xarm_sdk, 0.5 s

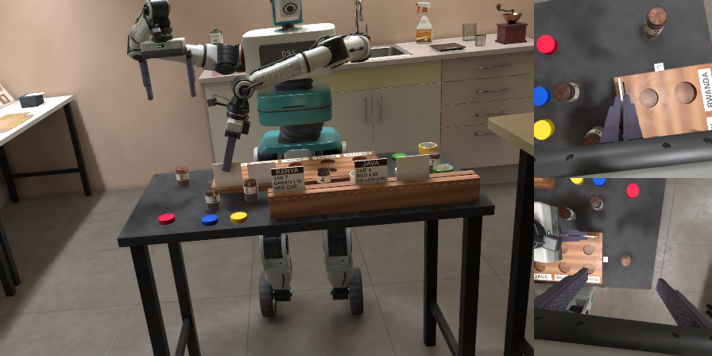R 400 -359 320, 0 0 -100, 0 -100 0, 128. L 456 -205 87, 2 -31 -95, -100 -8 0, 3. Base. Camera 1987 126 642, -92 -12 -36, -9 99 -10
right.set_servo_cartesian([400.2, -359.4, 320.1, -180.0, 0.0, 0.0])
right.set_gripper_position(850)
left.set_servo_cartesian([456.4, -205.1, 86.9, 179.9, -18.0, -85.1])
left.set_gripper_position(19)
base.move(0.0, 0.0, 0.0)

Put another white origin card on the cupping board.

right.set_servo_cartesian([400.5, -359.7, 319.6, -180.0, 0.0, 0.0])
left.set_servo_cartesian([453.6, -205.1, 80.4, 179.7, -18.0, -85.2])
left.set_gripper_position(0)
base.move(-0.1, 0.0, 0.0)
